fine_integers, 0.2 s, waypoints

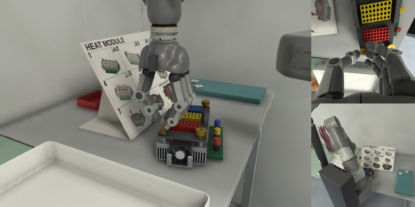R 339 298 116, 0 0 -100, -92 -39 0, 13, tips 0 -20 176, 30 17 178, 0 17 178, -30 17 178. Base. Camera -67 699 361, 69 -64 -35, -68 -73 0
33937,29799,11576,-26203,17322,31,1336,0,-1989,17562,3034,1715,17795,0,1677,17762,-3034,1714,17795,0,0,0

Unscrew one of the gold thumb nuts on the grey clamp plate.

33939,29819,10962,-23985,20282,28,1395,0,-1998,17554,3034,1742,17806,0,1712,17774,-3034,1741,17806,0,2,-1
